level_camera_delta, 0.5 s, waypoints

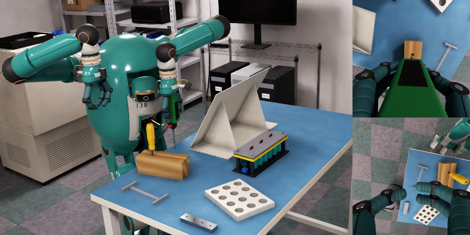R -290 461 1362, 0 100 0, 43 0 90, 14, tips 0 -16 129, 12 15 131, -12 15 131. L -62 561 1498, 0 100 0, -42 0 -91, 36, tips 0 27 145, 12 -26 147, -12 -26 146. Base. Camera 793, -3 35 93, 100 8 0

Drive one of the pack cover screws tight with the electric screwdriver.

R501500500500500500499t500500500i500499500m500500500 L680490532500500500485t500476490i500519494m500519494 B500500500
